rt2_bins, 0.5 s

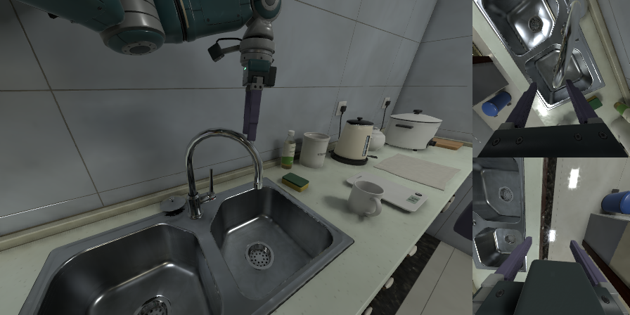R 294 23 1132, 0 0 -100, 0 -100 0, 80. L 348 373 1099, -11 -4 -99, 42 90 -8, 60. Camera 146 80 1198, 45 79 -42, 87 -50 0

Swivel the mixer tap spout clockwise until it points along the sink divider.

0 128 128 128 128 128 128 0 129 132 92 123 134 99 64
